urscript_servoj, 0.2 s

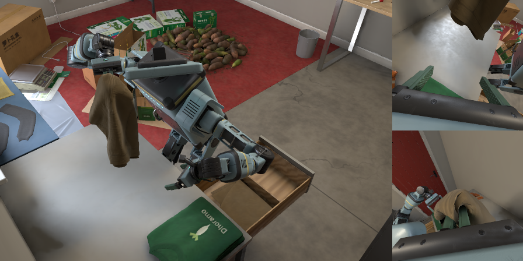R joints 141 17 -57 99 -92 64 -145, 416 103 765, 40 83 -38, 90 -44 -2, 6. L joints -18 76 70 111 130 -90 -50, 360 424 472, 24 -69 -68, -94 -34 2, 110. Torso joints 413. Base. Camera 916 1144 1558, -50 -54 -68, -75 66 2
servoj([2.4527, 0.2930, -0.9985, 1.7360, -1.6057, 1.1119, -2.5267]) # right
rq_move(240) # right
servoj([-0.3120, 1.3330, 1.2153, 1.9356, 2.2634, -1.5685, -0.8785]) # left
rq_move(0) # left
set_torso([0.413])
set_base([0.000, 0.000, 0.0000])

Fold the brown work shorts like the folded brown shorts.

servoj([2.4620, 0.2407, -0.9814, 1.6712, -1.6217, 1.0654, -2.5584]) # right
rq_move(243) # right
servoj([-0.3004, 1.3363, 1.2003, 1.8709, 2.3062, -1.6028, -0.9592]) # left
